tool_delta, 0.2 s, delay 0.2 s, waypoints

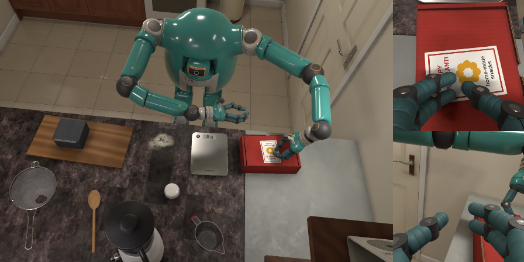R 258 1152 823, 99 10 12, 14 -24 -96, 24, tips 0 -21 146, 12 20 147, -12 20 147. L 405 1216 664, -49 87 7, 12 -1 99, 5, tips 0 12 145, 12 -11 146, -12 -10 146. Base. Camera 1317, 4 85 53, 100 -4 0

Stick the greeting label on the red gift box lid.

R500501499500500500499t500500500i500500500m500500500 L492474504501499500501t500501500i500500500m500499500 B500499500
